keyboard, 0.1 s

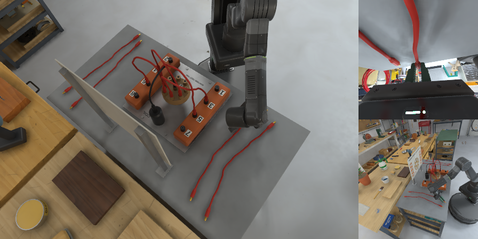R 266 952 459, 59 71 40, -56 0 83, 13. Base. Camera 981, -9 90 42, 100 10 0

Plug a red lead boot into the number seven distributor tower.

> r2 x12
